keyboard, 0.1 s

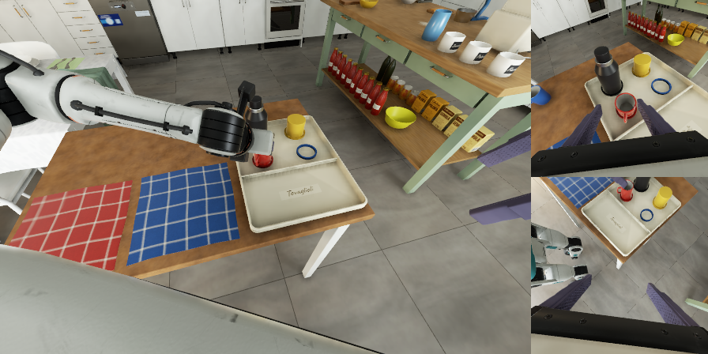R 352 255 188, -24 95 18, 61 0 79, 128. L -31 379 414, 13 72 68, 98 1 -20, 82. Base. Head 14 52. Camera 480, 0 78 62, 100 0 0

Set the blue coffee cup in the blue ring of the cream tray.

R> x1 L> a20 r4 w11 k1 e3 z13
